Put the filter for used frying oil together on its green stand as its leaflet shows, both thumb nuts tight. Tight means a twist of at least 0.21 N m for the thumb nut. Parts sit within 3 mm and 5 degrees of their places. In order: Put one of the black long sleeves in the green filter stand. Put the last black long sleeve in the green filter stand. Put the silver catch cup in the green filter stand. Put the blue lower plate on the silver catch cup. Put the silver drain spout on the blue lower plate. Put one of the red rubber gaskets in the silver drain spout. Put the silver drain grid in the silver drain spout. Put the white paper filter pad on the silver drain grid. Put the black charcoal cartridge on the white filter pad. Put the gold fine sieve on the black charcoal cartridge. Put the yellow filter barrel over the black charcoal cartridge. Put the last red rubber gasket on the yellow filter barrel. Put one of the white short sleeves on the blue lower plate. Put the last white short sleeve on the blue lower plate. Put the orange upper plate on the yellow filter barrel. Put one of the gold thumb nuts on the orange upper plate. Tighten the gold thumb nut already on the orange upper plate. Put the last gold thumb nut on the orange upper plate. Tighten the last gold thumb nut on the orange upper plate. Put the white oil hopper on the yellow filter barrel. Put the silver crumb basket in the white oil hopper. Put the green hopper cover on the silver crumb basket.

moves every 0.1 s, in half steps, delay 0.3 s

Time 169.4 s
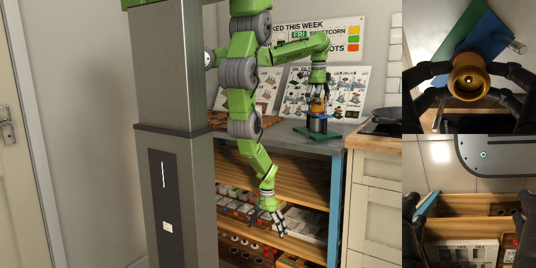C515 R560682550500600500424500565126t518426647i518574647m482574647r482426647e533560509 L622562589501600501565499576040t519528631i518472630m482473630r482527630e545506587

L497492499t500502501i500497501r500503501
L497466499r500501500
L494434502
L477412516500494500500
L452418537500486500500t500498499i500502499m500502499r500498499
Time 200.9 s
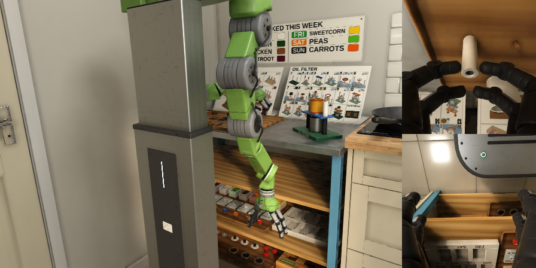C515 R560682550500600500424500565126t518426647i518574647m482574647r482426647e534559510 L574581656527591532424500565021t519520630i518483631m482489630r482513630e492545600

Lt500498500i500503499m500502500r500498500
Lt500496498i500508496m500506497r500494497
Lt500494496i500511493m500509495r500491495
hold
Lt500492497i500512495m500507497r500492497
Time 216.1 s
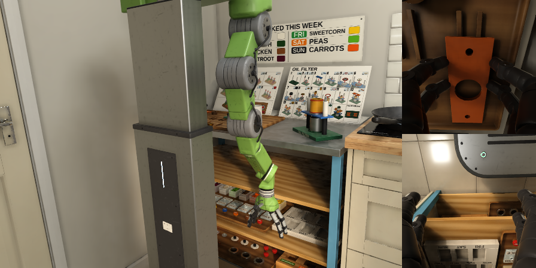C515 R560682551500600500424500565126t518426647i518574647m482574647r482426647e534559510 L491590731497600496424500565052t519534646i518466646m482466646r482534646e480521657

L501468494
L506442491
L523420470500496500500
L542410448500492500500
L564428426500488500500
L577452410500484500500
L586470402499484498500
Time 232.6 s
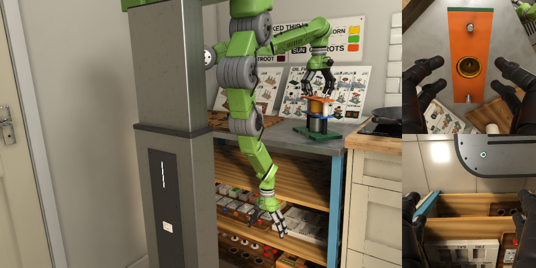C515 R560682550500600500424500565126t518426647i518574647m482574647r482426647e535558511 L622546588501600501402501481067t519542647i518458647m482459647r482541646e545496587

hold
Lt500501500i500498500m500498500r500502500
Lt500509502i500491502m500490502r500510502
Lt500520503i500479502m500479502r500521503
Lt500525501i500473500m500472500r500527500
Lt500520499i500477498m500477498r500523498
Lt500514497
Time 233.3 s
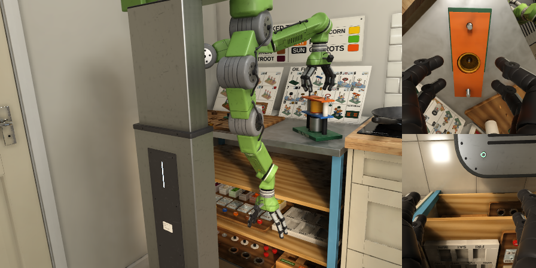C515 R560682550500600500424500565126t518426647i518574647m482574647r482426647e535557511 L622544588500600501402500481073t519544647i518456647m482456648r482544647e545494587

hold
hold
Lt499500500
Lt500492500i500505500m500505500r500494500
L497496499t500487500i500511500m500511500r500489500
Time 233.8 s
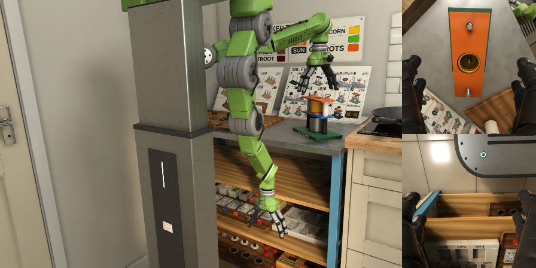C515 R560682550500600500424500565126t518426647i518574647m482574647r482426647e535557511 L622544588500600501402500481126t519574647i518427647m482427647r482574647e545494587

Li500511499m500510499r500489499
L497494499t500491499i500510499m500509499r500490499
Lt500494500i500510500m500510500r500489500
L496494501t500495500i500512500m500511500r500488500
L494494499t500495500i500512500m500511500r500487500
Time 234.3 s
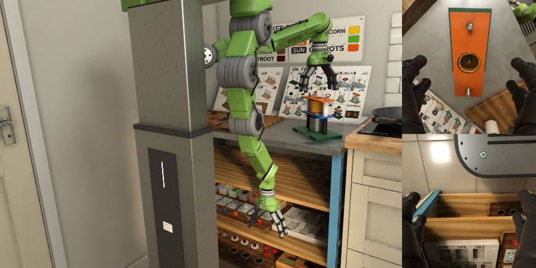C515 R560682550500600500424500565126t518426647i518574647m482574647r482426647e535557511 L622543588500600501402500481111t519563647i518437647m482436647r482564647e545494587

Lt500494500i500511499m500511500r500488498
L497494499t500493500i500512493m500511495r500488492
Lt500492500i500512488m500511491r500487487
L497494499t500491498i500512485m500512485r500488486
Lt500491494i500510490m500511488r500491491
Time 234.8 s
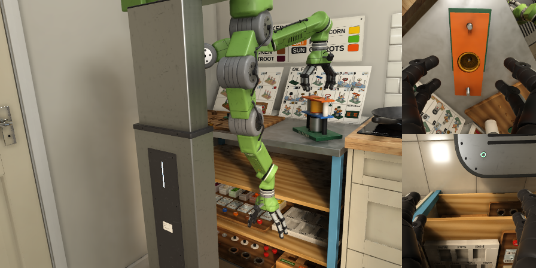C515 R560682550500600500424500565126t518426647i518574647m482574647r482426647e535557511 L622543588500600501402501481085t519554647i518453647m482451647r482546646e545493587

L496494501t500491491i500503495m500504493r500497496
L496494501t500490488i500503499m500503497r500498499
Lt500489489m500503499
Lt500493499i500504499m500505499r500496499
Lt500504504i500501500m500502500r500499500
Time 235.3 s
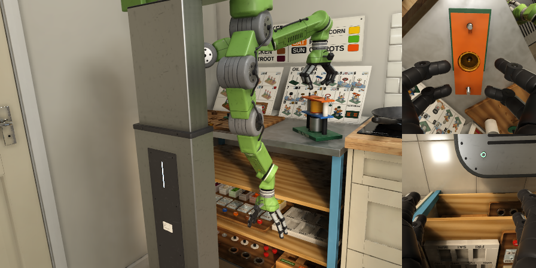C515 R560682550500600500424500565126t518426647i518574647m482574647r482426647e535557511 L622542588500600501402500481053t519540641i518470631m482469631r482529631e545493587

Lt500502499
Lt500498495
Lt500495495
Lt500499499 B497496500
Lt500498499i500504499m500504499r500496499 B490487500
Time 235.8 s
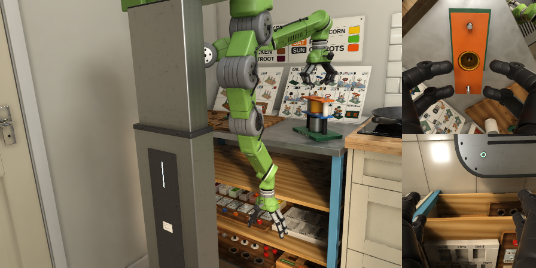C515 R560682550500600500424500565126t518426647i518574647m482574647r482426647e535557511 L622541588500600501402500481044t519533636i518473630m482473630r482527630e545492587

Li500499500m500499500r500501500 B480475500
Li500499500m500499500r500501500 B474467500
Lt500499500 B475468499
B483478499
hold
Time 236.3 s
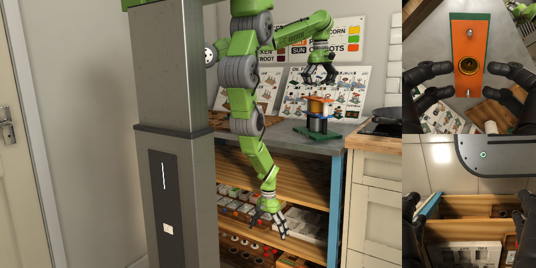C515 R561682545500600499424501565126t518426647i518574647m482574647r482426647e536557505 L623541584501600500402501481039t519529630i518474630m482474630r482526630e547492581

hold
hold
hold
hold
hold
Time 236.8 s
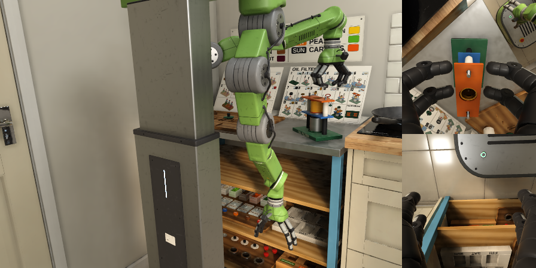C515 R564682531500600500424500565126t518426647i518574647m482574647r482426647e539557493 L626541568500600502402501481040t519528630i518472630m482472630r482528630e549493570

hold
hold
hold
hold
L482504512500504500500t500498500i500501500m500501500r500499500
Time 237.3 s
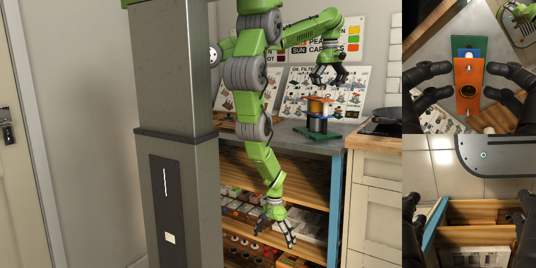C515 R564682532500600500424500565126t518426647i518574647m482574647r482426647e538557494 L626541569500600501402500481040t519528630i518472630m482472630r482528630e549492569

L466510518500506500500t500494500i500507500m500507500r500493500
L441520535500512500500m500510500r500490500
L422526552500516500500i500505500m500505500r500496500
L405534566500520500500i500505500m500505500r500496500
L398538574499522503500t500499500
